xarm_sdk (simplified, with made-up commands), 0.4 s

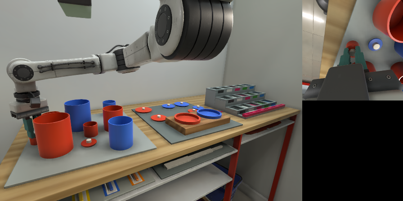R 687 386 48, 0 0 -100, 62 -78 0, 16. Base. Camera 58 180 316, 90 -34 -26, -35 -94 2
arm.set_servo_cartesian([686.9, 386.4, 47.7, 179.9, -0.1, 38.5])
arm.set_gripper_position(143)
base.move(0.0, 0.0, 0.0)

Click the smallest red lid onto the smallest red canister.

arm.set_servo_cartesian([686.0, 385.8, 47.9, 179.9, -0.1, 38.5])
arm.set_gripper_position(283)
